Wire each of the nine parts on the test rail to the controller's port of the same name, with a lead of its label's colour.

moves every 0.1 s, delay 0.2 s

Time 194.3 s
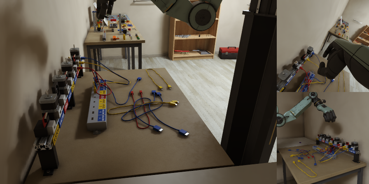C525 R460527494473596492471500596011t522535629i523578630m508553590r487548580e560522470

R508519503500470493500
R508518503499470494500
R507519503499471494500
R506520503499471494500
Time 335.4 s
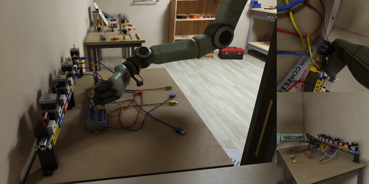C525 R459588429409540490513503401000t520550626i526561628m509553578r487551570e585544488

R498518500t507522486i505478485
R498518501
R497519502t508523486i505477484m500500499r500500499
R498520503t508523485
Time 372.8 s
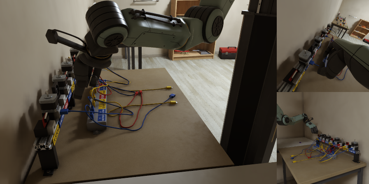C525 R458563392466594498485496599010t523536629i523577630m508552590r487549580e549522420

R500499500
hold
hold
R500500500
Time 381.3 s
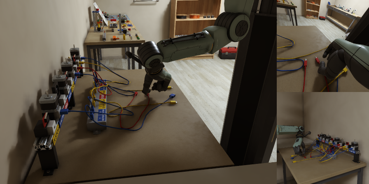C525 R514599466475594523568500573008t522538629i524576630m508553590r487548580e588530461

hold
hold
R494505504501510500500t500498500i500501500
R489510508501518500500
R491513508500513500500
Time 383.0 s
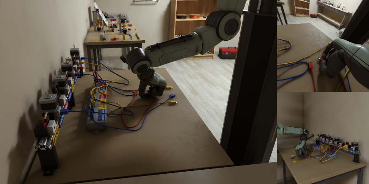C525 R511605470479594528580500560000t521543626i525568630m508552585r487549576e578528459

Ri504480487m500500496r500501497
R500499500m500500496r500501497
R498494498500499501500
R495489496500497501500i504480486m500501497r500501497
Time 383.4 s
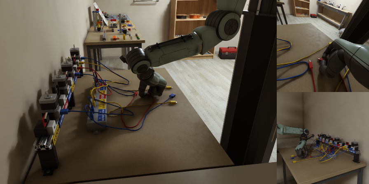C525 R511605470479594528580500560000t521543627i525568631m508553580r487549572e578528459

R490484490500493502500
R483480483500489503500
R475477474500485503500t505519489m500501499r500501498
R468477466501482502500
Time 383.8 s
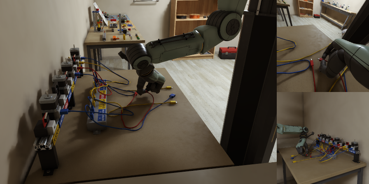C525 R507600466475593526575502566000t521543627i525568631m508553576r486550569e579528459

R464477462501482500500
R464479462501483498500
R464481461501483498500
R465483461501482498500
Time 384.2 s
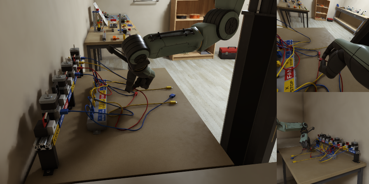C525 R493589451468593519555502583000t522543627i525568631m508554576r486551567e574527453

R464485460501482499500
R463486460501481500500
R462487460501481500500
R462489461501481500500
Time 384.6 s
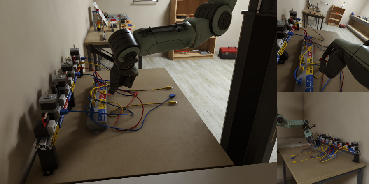C525 R477582433466593512531499595000t522543627i525568631m508554576r486551567e563521443

R462492465500482500500
R465496469500485500500
R470501478500490500500
R476505488499495501500
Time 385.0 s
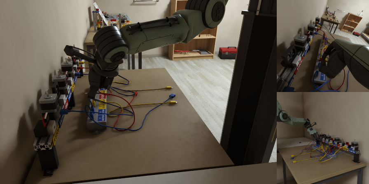C525 R460578416465594504503497600000t522543627i525568631m508554576r486551567e553513433

R484505496499498501500
R491503499
R497502500
hold
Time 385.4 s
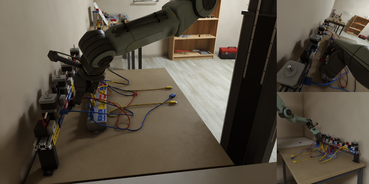C525 R451580411465594502496496600000t522543627i525568631m508554576r486551567e544504427

hold
R500500500
hold
Rt505519490
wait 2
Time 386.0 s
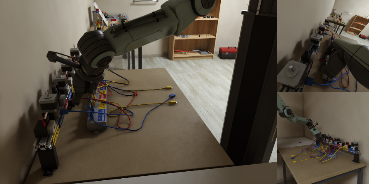C525 R450580410464593501496497600000t522543627i525568631m508554576r486551567e543503426

R496500500
R493499500499500501500
R493499500
R495500499
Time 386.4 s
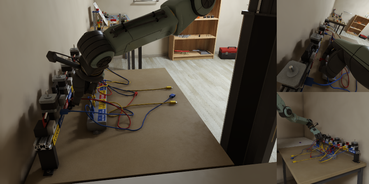C525 R450580410464593501496497600000t522543627i525568631m508554576r486551567e542503426

R496499499
R498500500
R498501500
hold
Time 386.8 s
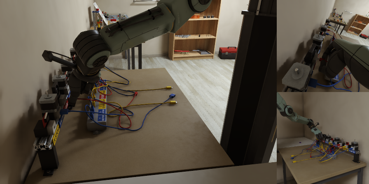C525 R447580410464593501496498600000t522543628i525568631m508554576r486551567e540500425

R498501501
hold
R498500500
R497500500
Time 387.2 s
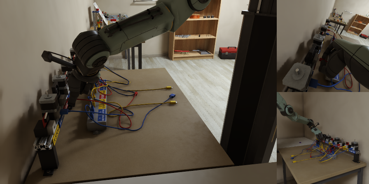C525 R447580410463593501496498600000t522543627i525568631m508554576r486551567e539500425

R496500500t506519490i504480485
R496500500
R496500500
hold
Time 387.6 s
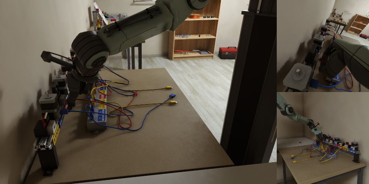C525 R446580410463593501496498600000t522543627i525568631m508554576r486551567e539499425

hold
R495499499
R494499499
R493498498
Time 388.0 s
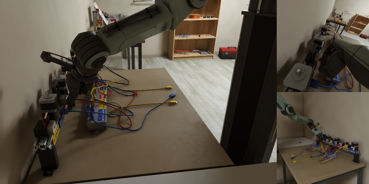C525 R446580410463593501496498600000t522543627i525568630m508554576r486551567e538498424

R492498498
R491498498
R493499498
hold
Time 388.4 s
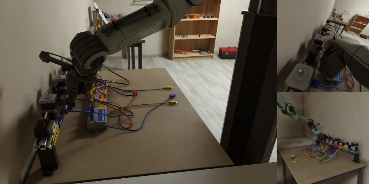C525 R445580410463593501496498600000t522543628i525568630m508554576r486551567e536496423

hold
R499499500t504515493i503484489
R502500501t502505498i501494497
Rt500499500i501500500
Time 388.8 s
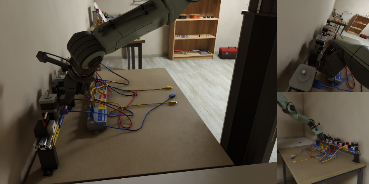C525 R444580410463593501496498600000t523543628i525568630m508554576r486551567e535494422

R503500501i501501500
R508500502t500499500i500502500
R514500502t500499500
R513500501t500498500i499503500
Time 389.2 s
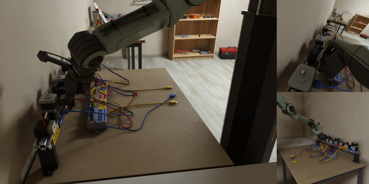C525 R445580410463593501496498600001t523541628i526568631m508554576r486551567e537496424

R509499500m500500501r500500501
R504499500t499499500i499503500m500499506r500498506
Rm500499507
R500500500m500500507r500499506
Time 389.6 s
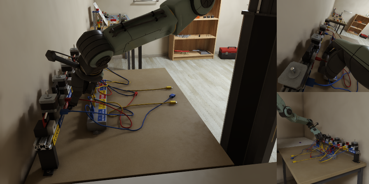C525 R450580410463593500496498600004t523539628i525571630m508554576r486551567e543503427

Rt500502500i500498500m500499509r500499508
Rt500505500i500495500
hold
Ri500495500
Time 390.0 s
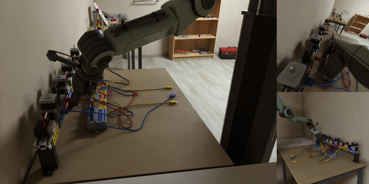C525 R450580410464593501496498600004t522540628i524573630m508553585r487549576e543504427

Rt500502501i501495500
Rt500502501i501495500
Rt500503500i500496500
Rt500504500i500498500
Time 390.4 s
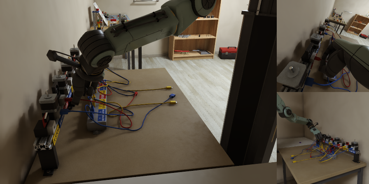C525 R450580410464593501496498600000t522544628i525566631m508552590r487548580e543504427

Rt500505500i501495499
R499500500t500500499i500499499
R498500500t501510494i502490494m500500498r500500498
R497500499t503520487i504481486m500499496r500500496
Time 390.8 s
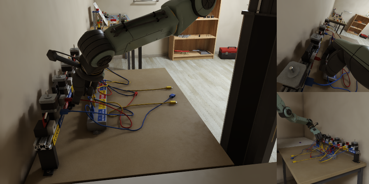C525 R450580410463593501496498600000t522547630i525563632m508552590r487548580e543504427

R496499499t505529480i506473479
R495498499i506473478m500500496r500500496
R494498499m500500496r500500497
Rt506529479i507472477m500500496r500500497
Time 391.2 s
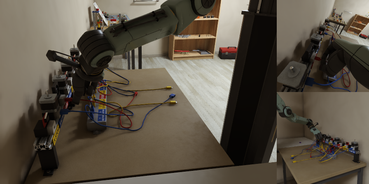C525 R450580410464593501496498600000t522547629i525563631m508551586r487548576e543503426

R493498499m500500496r500501497
R492498499m500500496r500501497
R491498499
Rm500501497r500501497
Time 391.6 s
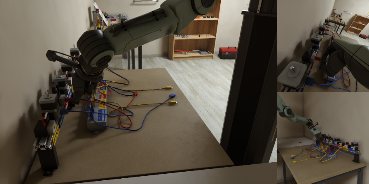C525 R450580410464593501496497600000t522548629i525564632m508552581r487549572e542503426

hold
hold
R496499500t505526481i506475480
R500500500t503513490i503488489m500500505r500499504
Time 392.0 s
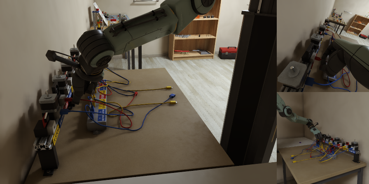C525 R450580410464593501496497600000t522548629i525564632m508553577r487550569e542502426

R502500500t501497498i500504497m500499506r500499506
R502499501t501491500i499510499m500500510r500499507
R503496501t500490501i498511501r500499507
R505494500t500493501i499507502m500501506r500499505
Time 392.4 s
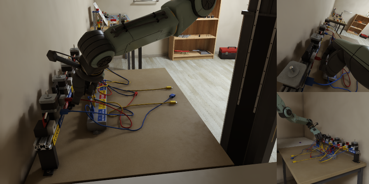C525 R450580410463593501496498600000t522547628i525565629m508552582r487549573e544504427

R506488500t500498500r500500503
R508481500
R509473500t500501500i500499500
R509469500
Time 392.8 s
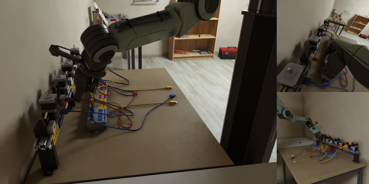C525 R452575410463593501496498600006t522538629i524574631m508553590r487548579e546507428

R507475500
R504486500
R501494500
R500498500
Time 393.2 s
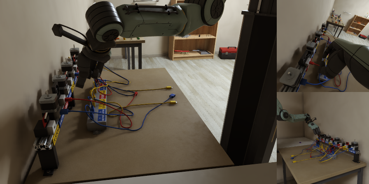C525 R456564410463593500496498600005t522539629i524574631m508553590r487549580e551511431

R500499500
hold
hold
hold
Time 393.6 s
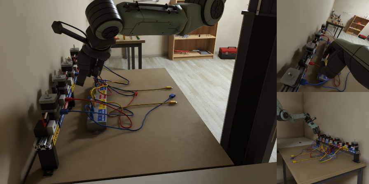C525 R456563410464593501496498600005t523539629i524574631m508553590r487549580e551511431

R501501502500497498500t500499500i500501500
R502503504500493496500
R503504506500488494500
R504505508500483493500
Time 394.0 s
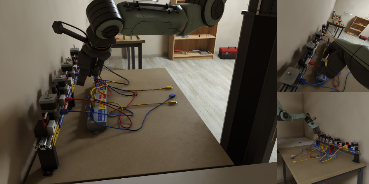C525 R456563411465594499493498600006t522539629i524574631m508553590r487549580e552511431

R505506511501477491500
R507507512501473490500
R508506513501472490500
R509506513501472490500
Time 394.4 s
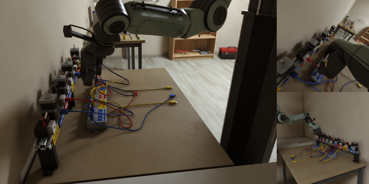C525 R459566414479597492464500593006t522538629i524574631m508553590r487549580e557517438

R509506513501472491500
R509507513501471492500
R509507512501471493500
R509507512500471493500
